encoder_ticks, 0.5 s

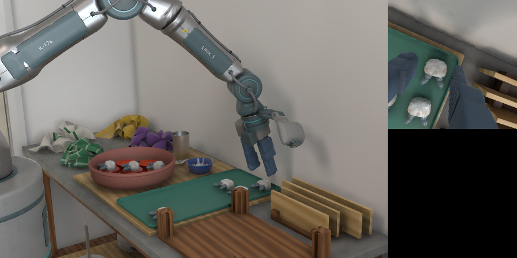R joints 5 53 81 6 28 152, 751 -47 78, 30 2 -95, 31 -95 7, 48. Torso joints 232. Base. Camera 49 -1374 622, 33 90 -28, 93 -36 -4
2102,2653,2971,2115,2371,3777,48,232,0,0,2048

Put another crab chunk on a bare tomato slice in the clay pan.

2102,2679,2966,2123,2350,3763,48,232,0,0,2048
